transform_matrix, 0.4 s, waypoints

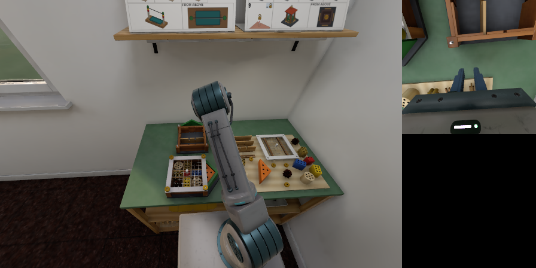R 610 2 110, 0 0 -100, 100 -2 0, 20. Base. Camera 4 144 772, 69 -5 -72, -7 -100 0
matrix: 0.018 1.000 0.001 0.610 1.000 -0.018 0.000 0.002 0.000 0.001 -1.000 0.110; gripper: 0.020
base: 0.000 0.000 0.000

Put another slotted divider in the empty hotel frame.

matrix: 0.018 1.000 0.003 0.566 1.000 -0.018 0.002 -0.152 0.002 0.003 -1.000 0.101
